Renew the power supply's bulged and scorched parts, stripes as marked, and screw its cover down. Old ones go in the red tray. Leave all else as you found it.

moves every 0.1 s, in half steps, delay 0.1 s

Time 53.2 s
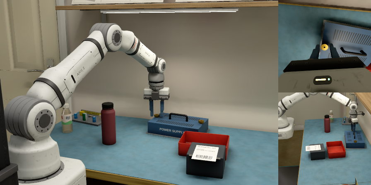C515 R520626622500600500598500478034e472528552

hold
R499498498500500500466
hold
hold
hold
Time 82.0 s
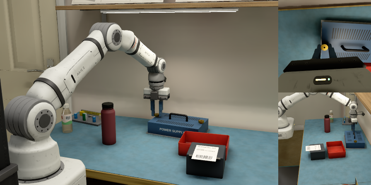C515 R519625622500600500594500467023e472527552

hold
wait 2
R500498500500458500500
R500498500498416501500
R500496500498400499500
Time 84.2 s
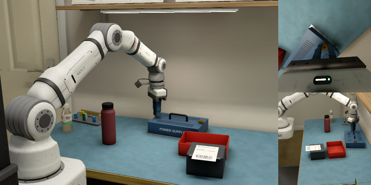C515 R520625622500600500460500591022e472527552

R499494498499414498500
R499494498500446500500
hold
hold
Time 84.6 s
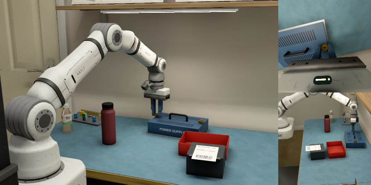C515 R520625623500600500416499555022e472527552

R499494498499500498500
hold
hold
R499494498500462500500
R499494498499422498500
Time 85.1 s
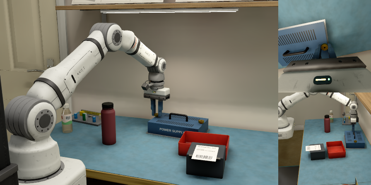C515 R520625623500600500416500554022e472527552

R499494498499408498500
R499494498499408498500
R499494498499408498500
R501496498499408498500
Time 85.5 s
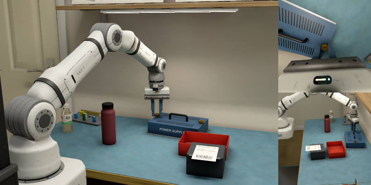C515 R519625623500600500400500493022e472527552

R501496498499408498500
R501496498499414498500
R501496498499446498500
hold
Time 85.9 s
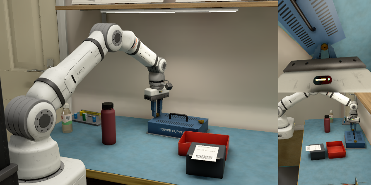C515 R519625622499600500427499432022e472528552

hold
hold
R499490498
R499480498
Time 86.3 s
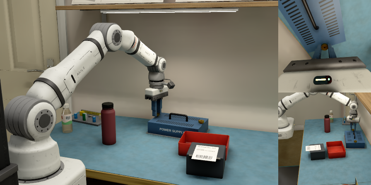C515 R519624622500600500433500426022e472527552

R498468501500502500500
R492464502500508500500
R480474508500520500500
R466490512500534500500
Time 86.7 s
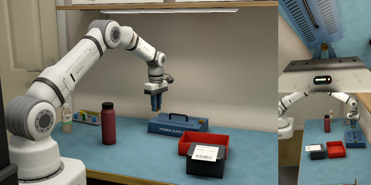C515 R518617623500600500429500430022e471525551

R455500518500546500500
R450504521500552500500
R455520518500546500500
R469542514501534502500
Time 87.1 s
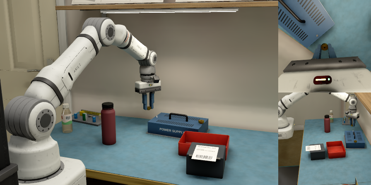C515 R509618627500600500409500458022e466523552

R483566507501520502500
R493578504
R498572501502502499500
R500556500
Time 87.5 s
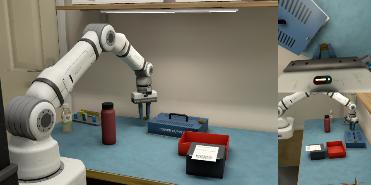C515 R505633628500600500405500469022e465528556

R500534500
R500520500500500500512
R500510500
hold
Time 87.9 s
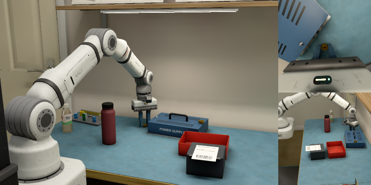C515 R505640628500600500405500470026e467532558

hold
hold
hold
R499486498
R499468498
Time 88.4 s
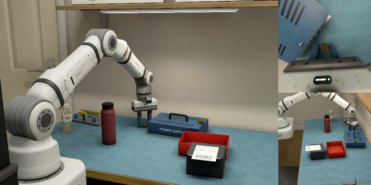C515 R505640628500600500405500470034e467533558

R499442498
R502424499500502500500
R507414496500512500500
R514416492500526500500
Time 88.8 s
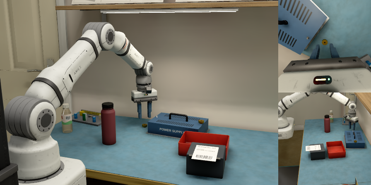C515 R506627628500600501404500472034e465527556

R525436486500548500500
R537462483498566501500
R546484478499580502500
R551496474501590502500
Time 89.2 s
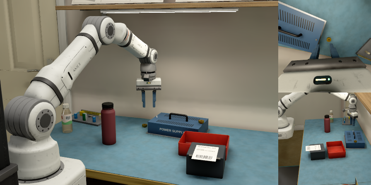C515 R512615625500600500401500512034e466522551

R552500472500594500500
R551500474500596500500
R551500476500596500500
R553498476502594499500
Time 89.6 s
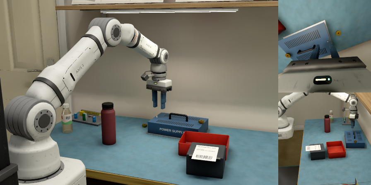C515 R523614619500600500433500574034e472523549

R553500474502594499500
R551500474500594500500
R551500474501594502500
R553500474501594502500
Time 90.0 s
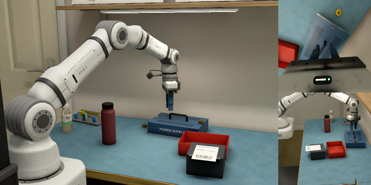C515 R535615614500600500497500600034e477525546

R553498474500596500500
R551500474500596500500
R551500474502594499500
R553500474500594500500
